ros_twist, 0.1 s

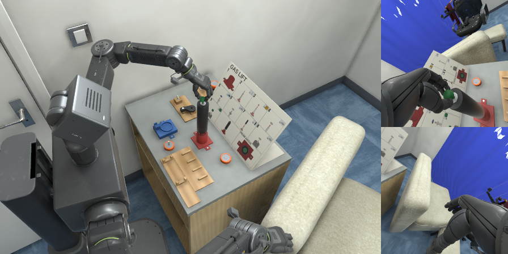R 466 -325 1047, 0 0 -100, 100 0 0, 81, tips 13 -10 103, 18 89 104, 3 90 105, -11 90 102, -24 88 86. L 495 288 1026, 3 -2 -100, -85 52 -4, 14, tips 13 -26 104, 20 -53 105, 5 -52 106, -9 -36 47, -19 -35 42. Base. Camera 191 -519 1865, 19 61 -77, 95 -31 -1

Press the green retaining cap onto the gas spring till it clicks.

right_twist: {linear: {x: 0.000, y: 0.000, z: 0.000}, angular: {x: 0.00, y: 0.00, z: 0.00}}
right_gripper: {position: 0.081}
right_thumb: {thumb_x: 0.000, thumb_y: 0.000, thumb_z: 0.000}
right_index: {index_x: 0.000, index_y: 0.000, index_z: 0.000}
right_middle: {middle_x: 0.000, middle_y: 0.000, middle_z: 0.000}
right_ring: {ring_x: 0.000, ring_y: 0.000, ring_z: 0.000}
right_little: {little_x: 0.000, little_y: 0.000, little_z: 0.000}
left_twist: {linear: {x: 0.022, y: 0.003, z: -0.018}, angular: {x: 0.00, y: 0.00, z: 0.00}}
left_gripper: {position: 0.000}
left_thumb: {thumb_x: 0.000, thumb_y: 0.000, thumb_z: 0.000}
left_index: {index_x: 0.000, index_y: 0.000, index_z: 0.000}
left_middle: {middle_x: 0.000, middle_y: 0.000, middle_z: 0.000}
left_ring: {ring_x: 0.000, ring_y: 0.000, ring_z: 0.000}
left_little: {little_x: 0.000, little_y: 0.000, little_z: 0.000}
cmd_vel: {linear: {x: 0.000, y: 0.000}, angular: {z: 0.00}}
